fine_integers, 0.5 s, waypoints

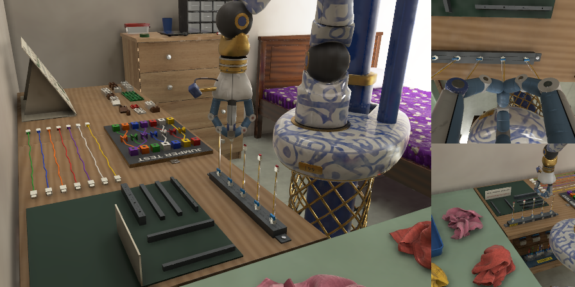R 363 -108 135, 0 0 -100, -87 -49 0, 0, tips 0 -7 133, 7 4 134, -7 4 134. Camera 1073 298 430, -79 -50 -36, -54 84 1
36284,-10847,13518,27107,-15850,16,0,0,-741,13311,703,404,13360,-660,383,13355

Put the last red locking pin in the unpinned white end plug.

36247,-10826,12884,27109,-15841,13,29,0,-385,13092,214,110,13048,-190,78,13034
